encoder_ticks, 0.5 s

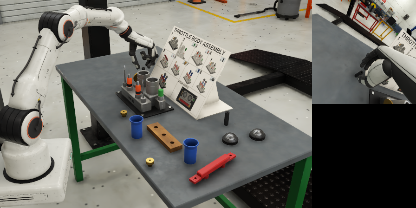R joints -62 39 67 -52 60 49, 504 640 75, 4 2 -100, 97 25 4, 32, tips 21 40 177, 34 93 178, 9 93 178, -14 57 94, -30 56 85. Torso joints 360. Base. Camera 401 -1045 764, 9 87 -48, 99 -10 0
1344,2487,2807,1452,2733,2600,32,21,40,177,34,93,178,9,93,178,-14,57,94,-30,56,85,360,0,0,2048

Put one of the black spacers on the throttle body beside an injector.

1345,2495,2827,1446,2705,2631,32,21,40,177,34,94,178,9,93,178,-14,57,94,-31,56,84,360,0,0,2048
